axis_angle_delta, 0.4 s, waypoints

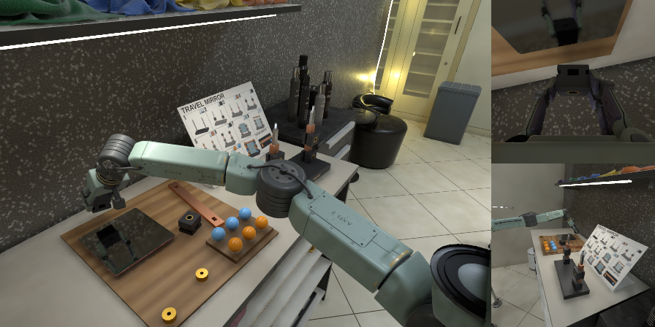R 1057 73 102, 63 -1 -78, 18 97 13, 49. Base. Camera 320 401 625, 51 -70 -50, -81 -59 1

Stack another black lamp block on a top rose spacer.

position: -4.5 -6.5 3.1; rotation: 0.66 0.10 -0.75 26.2; gripper: 3.7
base: 0.0 0.0 0.0
